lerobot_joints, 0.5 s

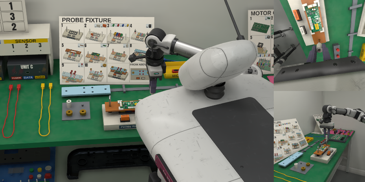R joints 66 109 -77 108 -68 96 -30, 682 -64 138, 0 0 -100, 97 -25 0, 19. Torso joints 506. Camera -642 568 1205, 74 -32 -60, -37 -93 3
{"j1.pos": 66.1, "j2.pos": 108.5, "j3.pos": -76.6, "j4.pos": 108.1, "j5.pos": -67.9, "j6.pos": 96.3, "j7.pos": -29.8, "grip.pos": 17, "t1.pos": 505.9}

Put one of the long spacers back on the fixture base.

{"j1.pos": 66.1, "j2.pos": 108.3, "j3.pos": -76.8, "j4.pos": 108.5, "j5.pos": -68.2, "j6.pos": 96.0, "j7.pos": -29.7, "grip.pos": 13, "t1.pos": 505.9}
